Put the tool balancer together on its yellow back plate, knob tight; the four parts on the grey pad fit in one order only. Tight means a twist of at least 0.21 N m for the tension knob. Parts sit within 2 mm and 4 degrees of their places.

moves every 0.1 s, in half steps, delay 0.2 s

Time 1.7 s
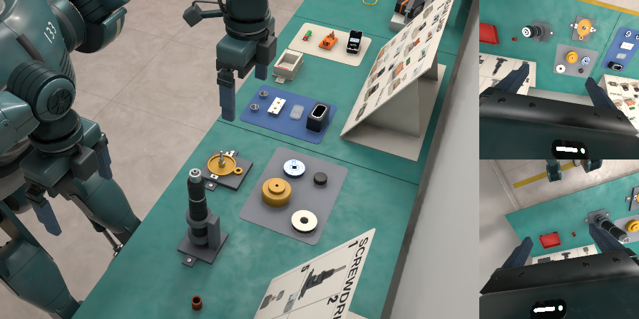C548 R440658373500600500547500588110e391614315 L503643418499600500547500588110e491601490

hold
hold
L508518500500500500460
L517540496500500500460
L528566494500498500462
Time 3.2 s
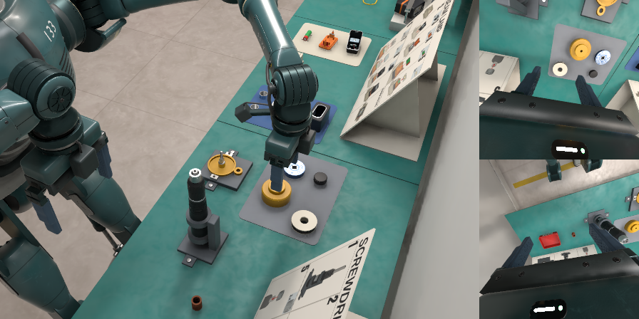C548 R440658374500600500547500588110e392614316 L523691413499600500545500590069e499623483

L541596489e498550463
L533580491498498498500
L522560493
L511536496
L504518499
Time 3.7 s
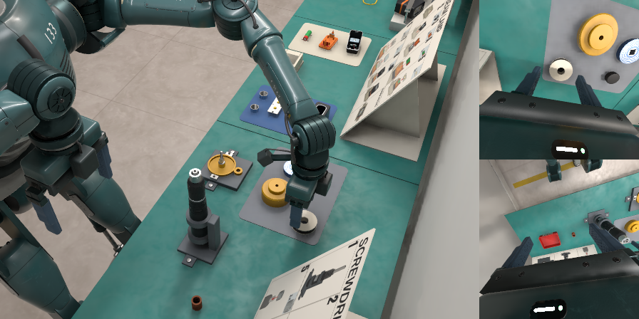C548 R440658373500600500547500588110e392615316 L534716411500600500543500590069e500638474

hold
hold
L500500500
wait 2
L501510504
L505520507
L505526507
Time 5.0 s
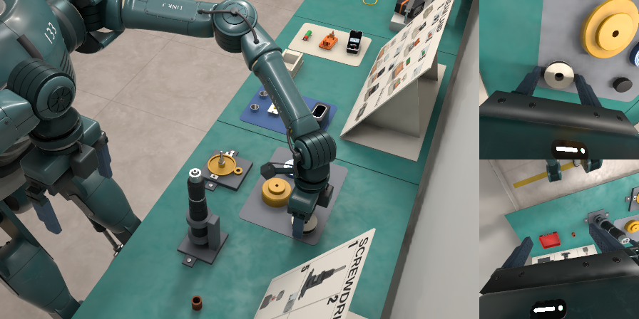C548 R440658374500600500547500588110e392615316 L536725411500600500543500590069e499644472

L500500500500500500460
L500500500500500500460
L500500500500500500460
L500500500500500500490
L500500500500500500490
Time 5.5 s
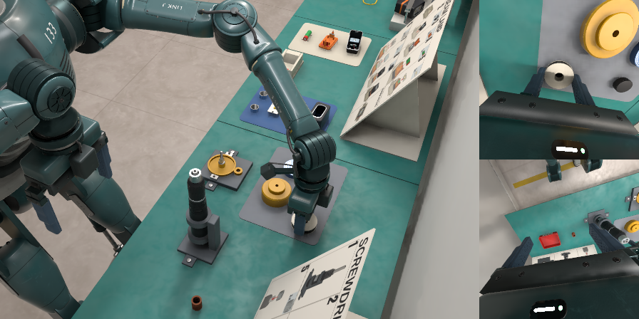C548 R440658374500600500547500588110e392615316 L535725411500600500543500590052e499644472

L500498500500500500490
L498482500
L495462503
L480444518
L461440539
L441456555
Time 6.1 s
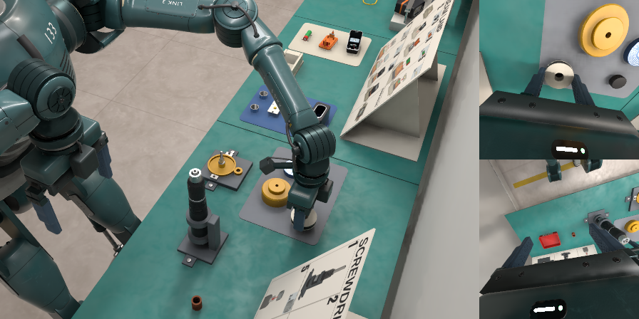C548 R440658373500600500547500588110e392615316 L533718413501600500543500590051e500639476

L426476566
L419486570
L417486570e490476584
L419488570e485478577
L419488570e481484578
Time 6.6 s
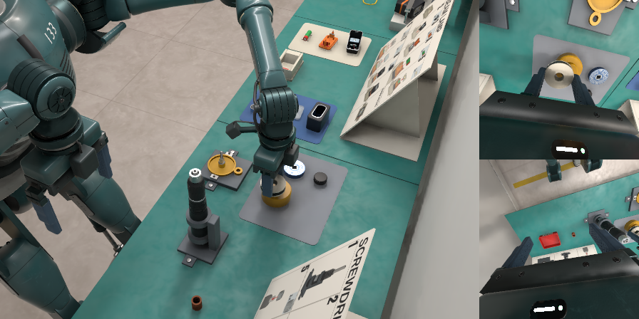C548 R440658374500600500547500588110e392615316 L517710428501600500543500590051e500632494

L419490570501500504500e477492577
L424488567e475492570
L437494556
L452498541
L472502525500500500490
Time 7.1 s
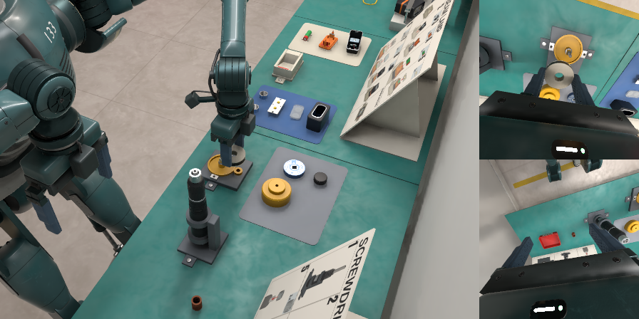C548 R440658374500600500547500588110e392615316 L496707446500600500544500590051e494628515

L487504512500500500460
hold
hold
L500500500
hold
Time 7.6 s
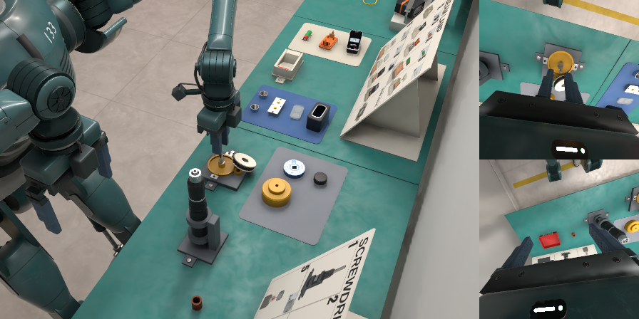C548 R440658374500600500547500588110e392615316 L491708450500600500544500590018e492628521

hold
L519500498502498509540
L542502495506498520540
L572514491509498526540
L586526488510498529540
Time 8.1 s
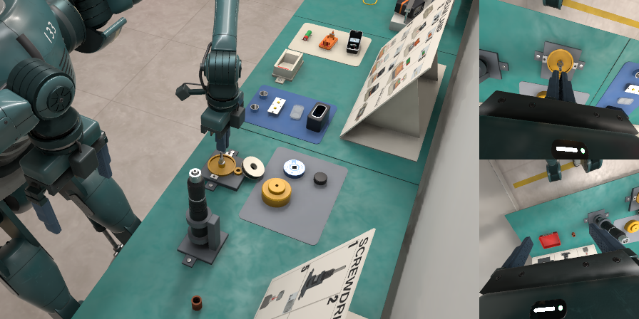C548 R440658374500600500547500588110e392615316 L495708450493600502543501590013e493629519

L578532488510496531540
L559532492508496528538
L533524497509498526500
L513512499507498522500
L502504500503498513500
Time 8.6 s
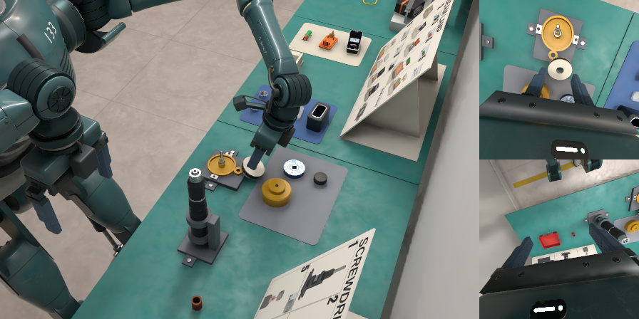C548 R440658374500600500547500588110e392615316 L512714447469595508540505592053e498634507

hold
hold
hold
hold
L493514503
L487528505
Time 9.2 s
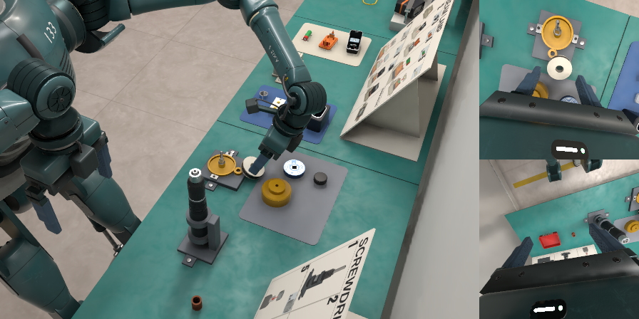C548 R440658374500600500547500588110e392615316 L512715447461591510539507592069e499637502

L484536507e500508500
L487534505
L491520502
hold
hold
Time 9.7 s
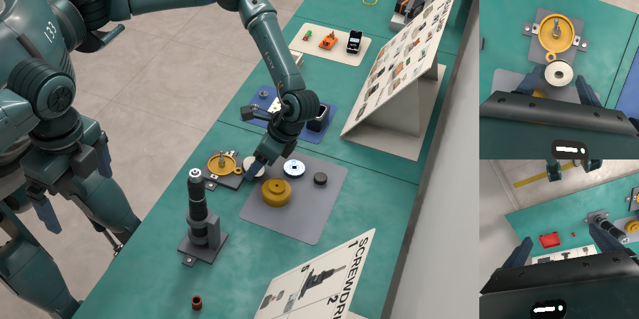C548 R440658374500600500547500588110e392614316 L510722448461591510539507592069e499639502

L500500500502500500460
L500500500502500500460
L498500500500500500460
L500500500500500500460
L500500500500500500490
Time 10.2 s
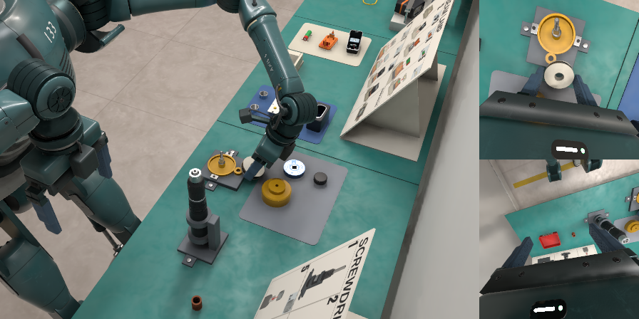C548 R440658373500600500547500588110e392614316 L509722449461591511539506592052e499639502

L500500500500500500490
L500496500500500500490
L506480499499500496500
L509458498496500491500
L498430498494502480500
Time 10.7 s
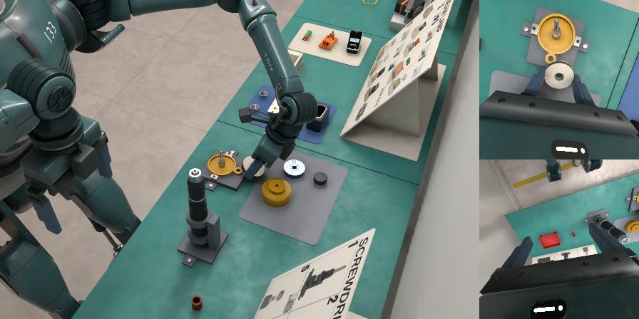C548 R440658374500600500547500588110e392614316 L509722449461591511539506592051e499639502

L479418502492502472500
L447436507489504467500
L424468512489504467500
L422496512490502469500e476482546
L435508508493502474500e486490528
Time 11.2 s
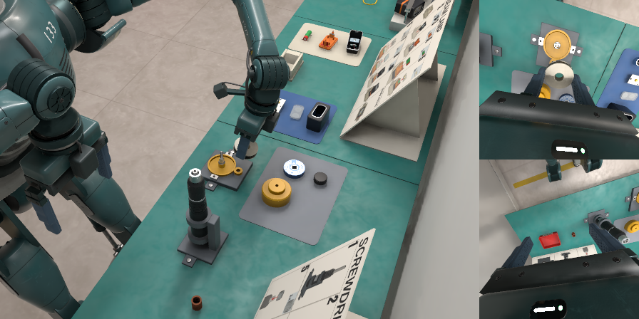C548 R440658374500600500547500588110e392614316 L503706449484599504542503591051e495630514

L460512504495502485500
L484510501
L498508502
hold
hold
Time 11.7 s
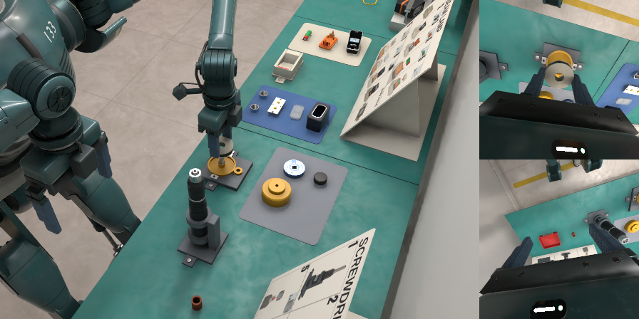C548 R440658374500600500547500588110e392614316 L491708451500600500543500590051e491628521

L500500500
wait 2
L500502500
L500504500
L500506500
L500508500
L500510500
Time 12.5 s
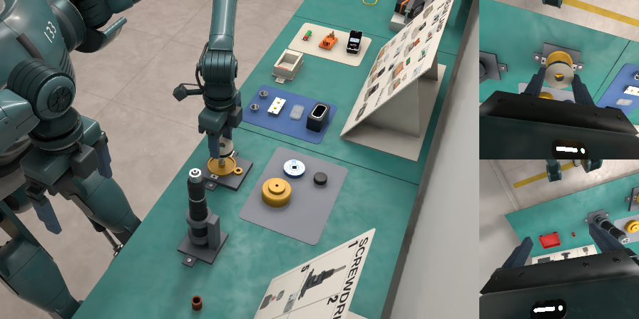C548 R440658374500600500547500588110e392614316 L491708451500600500543500590051e492628521

L500510500
L498510500
L498512500
L500510500
L502510500
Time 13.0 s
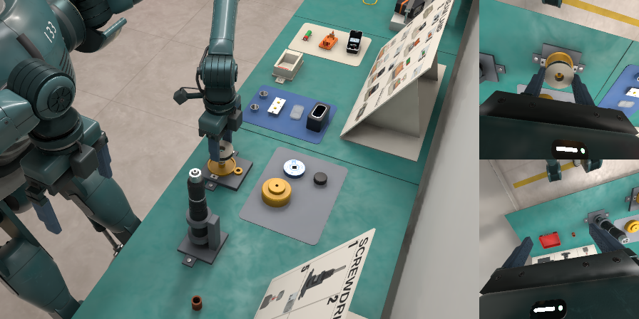C548 R440658374500600500547500588110e392614316 L491711451500600500543500590051e492629521

L500510500
L500510500
L500510500
L500510500
L500510500
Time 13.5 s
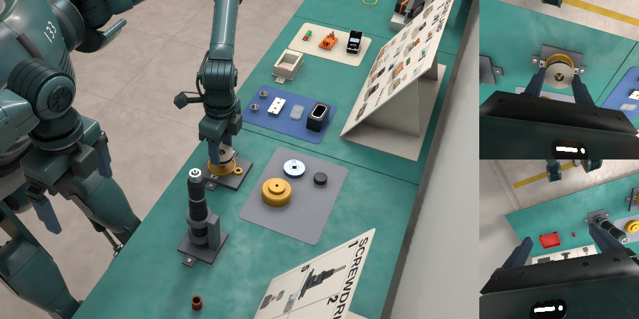C548 R440658374500600500547500588110e392614316 L491714451500600500543500590051e493631520

L500510500
L498510500
L498510500
L500510500
L502510500
